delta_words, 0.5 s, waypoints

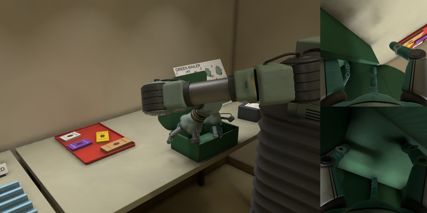R 215 572 1143, 1 100 1, -78 1 -62, 128, tips 0 -68 147, 64 39 145, -62 39 145. L 65 511 1036, -44 81 40, -78 -13 -61, 90, tips 0 50 147, 50 -32 146, -43 -25 146. Base. Camera 1367, -1 33 94, 100 3 0

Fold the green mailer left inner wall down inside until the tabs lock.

R right 4 down 14 away 2 tipnear 1 cw 1 close 15t500498500i495495502m504494502 L right 4 down 2 near 10 tipaway 8 ccw 7 close 19t500500500i487543491m499500500 B500500500
